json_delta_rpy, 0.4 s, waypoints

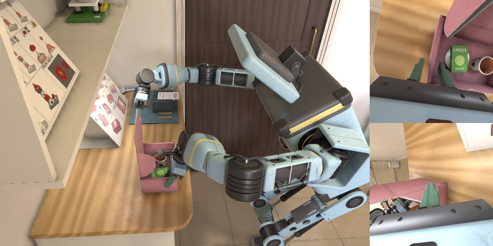R 718 -155 153, 20 70 -68, 20 -71 -68, 0. L 589 110 62, 42 0 -91, 0 -100 0, 35. Base. Camera 572 924 915, -5 -81 -58, -100 6 0

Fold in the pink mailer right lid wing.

{"right": {"position": {"x": -12.8, "y": -0.2, "z": -0.1}, "rotation": {"roll": 0.5, "pitch": 0.1, "yaw": 0.0}}, "left": {"position": {"x": 0.9, "y": -0.3, "z": 0.3}, "grip": 0.06}, "base": {"forward": 0.1, "left": -0.1, "turn_left": 0.0}}
